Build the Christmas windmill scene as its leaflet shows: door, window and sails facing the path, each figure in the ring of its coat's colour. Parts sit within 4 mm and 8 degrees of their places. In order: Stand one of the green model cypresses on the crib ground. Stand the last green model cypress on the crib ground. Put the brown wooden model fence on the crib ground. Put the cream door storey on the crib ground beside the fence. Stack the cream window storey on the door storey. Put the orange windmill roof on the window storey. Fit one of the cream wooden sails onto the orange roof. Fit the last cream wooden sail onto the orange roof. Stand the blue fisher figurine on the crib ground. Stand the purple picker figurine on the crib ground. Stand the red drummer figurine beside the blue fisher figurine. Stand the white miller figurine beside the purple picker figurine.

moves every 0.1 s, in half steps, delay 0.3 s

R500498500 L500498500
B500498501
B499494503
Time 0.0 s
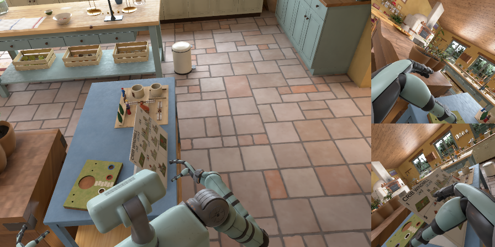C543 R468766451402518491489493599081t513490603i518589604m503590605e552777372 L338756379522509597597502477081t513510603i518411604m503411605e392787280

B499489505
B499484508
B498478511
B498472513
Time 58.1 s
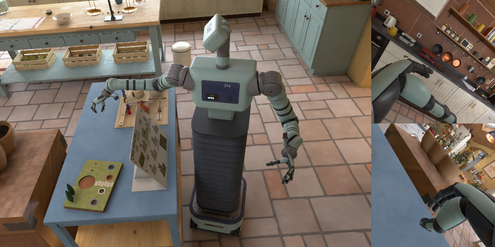C543 R345789596481598491411479460025t513521604i518558605m503559605e445758615 L580750431411509455455503589081t513510603i518411604m503411605e627778536

R533518591503524490500t500499500i500499500
R535520589503522492500i500501500
R537518589503518494500t500499500i500501500
R539518589501516494500m500499500
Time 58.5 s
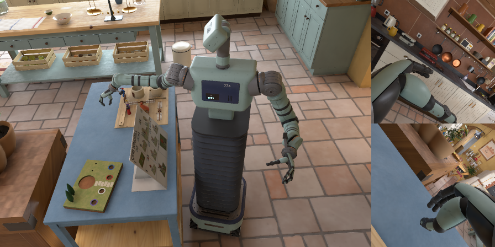C543 R353795620488599496403488478022t513522604i518556605m503558605e453756620 L580750432411509455455503589081t513510603i518411604m503411605e627778536

R541518589501514494500t500501500
R540518583502510496500
R539518571502508498500
R531514551502506500500e506502501
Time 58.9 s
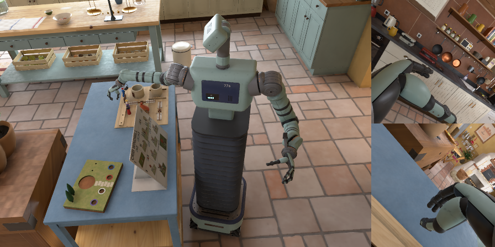C543 R361799638492600498401492490023t513521604i518557605m503557605e456754623 L580750432411509455455503589081t513510603i518411604m503411605e627778536

R519512530
R509506513502502498500
hold
hold
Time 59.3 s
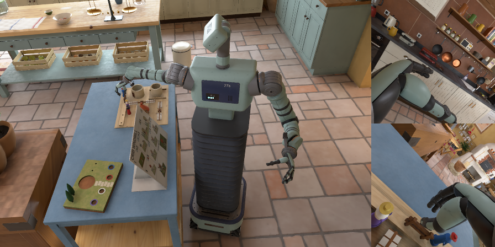C543 R369803654494600499400494496022t513522604i518556605m503556605e458753625 L580750432411509455455503589081t513510603i518411604m503411605e627778536

hold
hold
hold
R498496498
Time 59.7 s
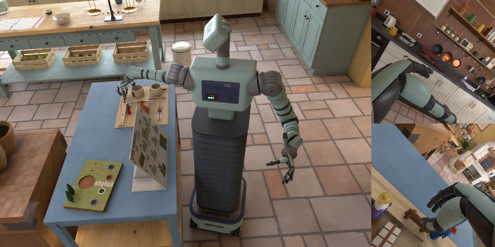C543 R370805656495600500400495497022t513522604i518556605m503556605e458753625 L580750432411509455455503589081t513510603i518411604m503411605e627778536

hold
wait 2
R502508498
R502520496
R502526496
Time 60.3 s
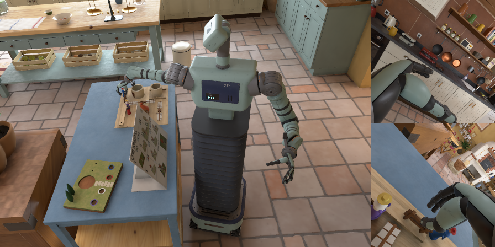C543 R370805656495600500400495497022t513522604i518556605m503556605e458753625 L580750432411509455455503589081t513510603i518411604m503411605e627778536

R502530496
R502526498
R500518498
hold
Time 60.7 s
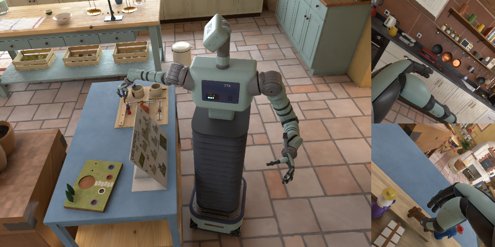C543 R370810656495600500400495497022t513522604i518556605m503556605e457754623 L580750432411509455455503589081t513510603i518411604m503411605e627778536

R502498498
hold
Rt500502500i500497500m500497500
Rt500504500i500495500m500495500
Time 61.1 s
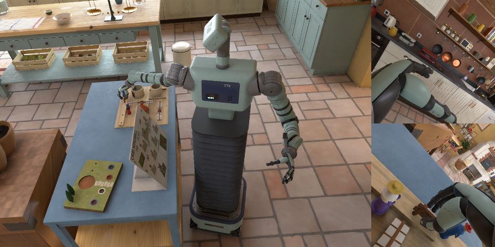C543 R370814656495600500400495497022t513522604i518556605m503556605e455755622 L580750432411509455455503589081t513510603i518411604m503411605e627778536

Ri500495500
Rt500504500i500495500m500495500
Rt500503500i500495500m500495500
Rt500503500i500495500m500495500
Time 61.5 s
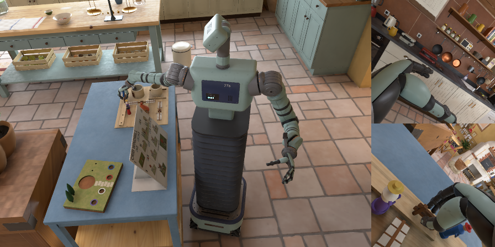C543 R370814656495600500400495497015t513525604i518553605m503553605e455755622 L580750432411509455455503589081t513510603i518411604m503411605e627778536

Rt499503500i500494500m500495500
Rt499504500i500494500m500495500
Ri500495500m500495500
Rt500502500i500498499m500499500
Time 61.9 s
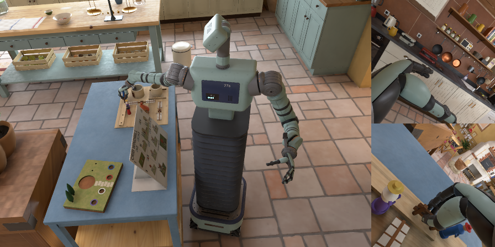C543 R370814656495600500400495497007t513528604i518548606m503548605e455755622 L580750432411509455455503589081t513510603i518411604m503411605e627778536

Rt501506498i500496498m500499499
Rt502511496i499494497m500498498
Ri499495497
R500498498t501514495i499493497m500495498
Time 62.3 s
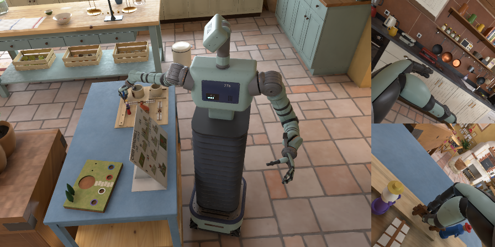C543 R370813656495600500400495497003t513528605i518543606m503545606e455755622 L580750432411509455455503589081t513510603i518411604m503411605e627778536

Rt501514496
Rt501513496
Rm501497499
R502494498
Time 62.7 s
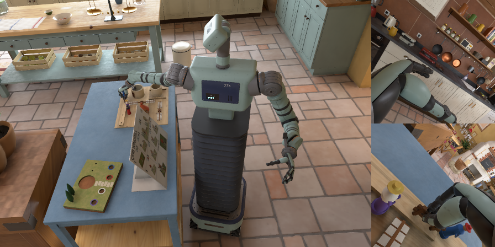C543 R370814656495600500400495497002t513529604i517542605m503544605e455755622 L580750432411509455455503589081t513510603i518411604m503411605e627778536

R502480498
R500460496
R495432488500502502500
R490412477500504504500
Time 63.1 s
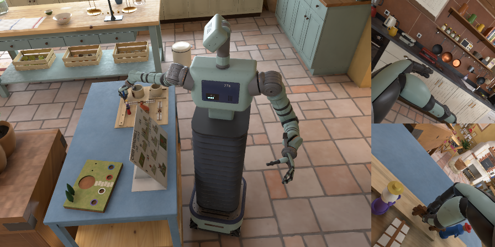C543 R370812656495600500400495497002t512529605i517542605m504543605e456755622 L580750432411509455455503589081t513510603i518411604m503411605e627778536

R487404465498506504500e522482518
R484402457499506506500
R481404450499508508500
R483408443499510508500e505494506
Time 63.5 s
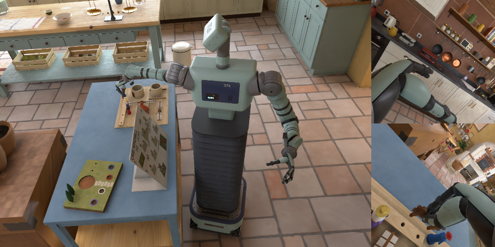C543 R368797653494600500400494500002t512529605i517542605m504544605e460752626 L580750432411509455455503589081t513510603i518411604m503411605e627778536

R484412437501512508500t503514496i500495498e495508494
R484414433501512510500e490502497
R485418429499512510500e486492501
R487422423501514510500e480490500
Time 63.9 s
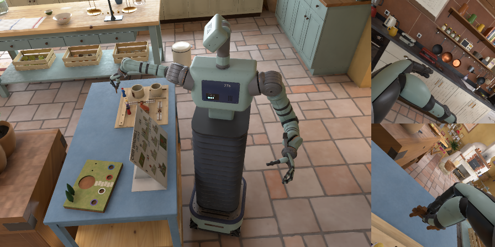C543 R364777642488599501401488507002t512529605i517542605m504544606e463749629 L580750432411509455455502589081t513510603i518411604m503411605e627778536

R486430419501514510500e474492497
R488436413501512510500e465494493
R489444407501512508500
R491450402501512508500
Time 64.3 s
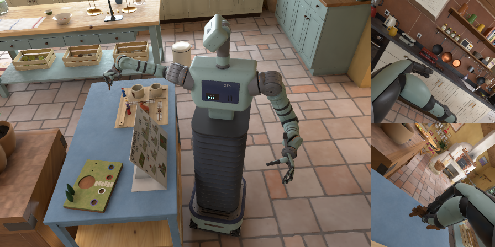C543 R360757623479598504404479518002t512529605i518542605m504544606e458748628 L580750432411509455455503589081t513510603i518411604m503411605e627778536

R490458398501510508500
R492468396501510506500
R494478392500508504500
R496486392502506504500
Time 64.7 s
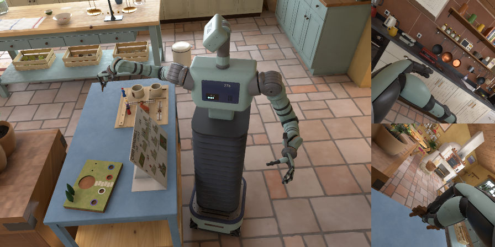C543 R358747605474596507407473526002t512529605i518542605m504544606e451746626 L580750432411509455455503589081t513510603i518411604m503411605e627778536

R496498392
R496506392500502500500
R498514398498502498500
R499518410t504515495i499496498
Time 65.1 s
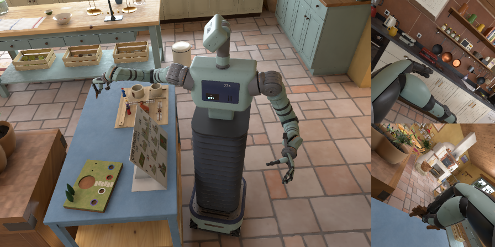C543 R356744579471595510410469531002t512529605i518542605m504544606e433746615 L580750431411510455455503589081t513510603i518411604m503411605e627778536

R499516432500498498500e470504461
R500510456e482500476
R502504478498498498500e491500487
hold
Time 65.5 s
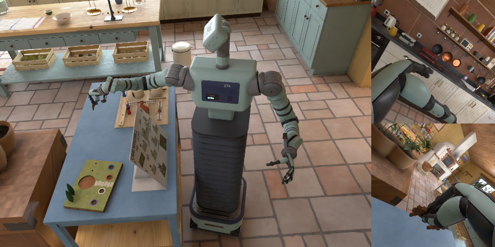C543 R355748560472595510410470532002t513529605i517542605m504544606e425748605 L580750431411510455455502589081t513510603i518411604m503411605e627778536

hold
hold
hold
hold
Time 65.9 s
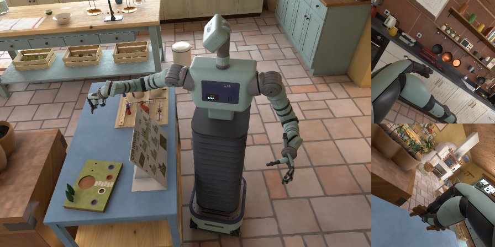C543 R355749556473596509410471531002t513529605i517542605m504544606e422748602 L580750431411510455455502589081t513510603i518411604m503411605e627778536

R502498500
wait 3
Re494464523
Re488424545
Re486408544
Re487404535
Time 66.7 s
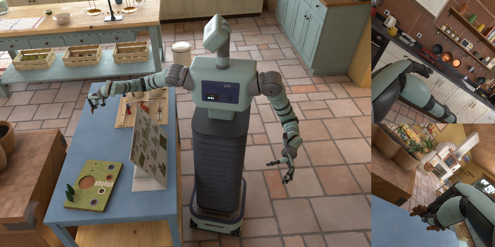C543 R355749556473596509409471531002t513529605i517542605m504544606e422748602 L580750431411510455455502589081t513510603i518411604m503411605e627778536

Re491402529
Re492400519
Re493406509 Le500500500
Re496416502
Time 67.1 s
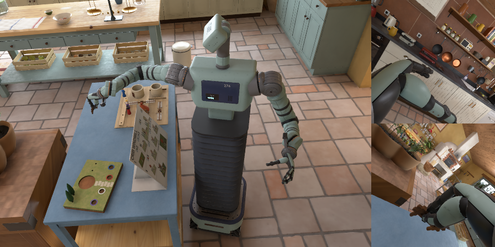C543 R355750557472596509410471531002t513529605i517542605m504544606e420729611 L580750431411509455455502589081t513510603i518411604m503411605e627778536

Re498446498
hold
hold
R502498498
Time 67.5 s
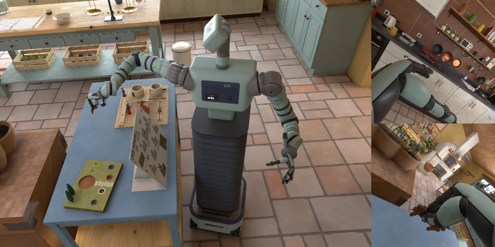C543 R355749556472596509410471531002t513529605i517542605m504544606e418706614 L580750431411509455455502589081t513510603i518411604m503411605e627778536

R499506488e493512493
R493516473500496500500e486532483
R490532455500490502500t502515495i500495498e479550474
R488544439500486502500e478562464 Le500500500
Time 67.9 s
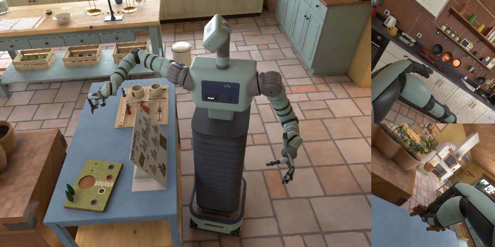C543 R355750556473596509409471531002t513529605i517543605m504544606e418706613 L580750431411509455455502589081t513510603i518411604m503411605e627778536

R489552427500482502500e476544458
R489556423500478502500
R491558425498476498500
R495560424497478492500
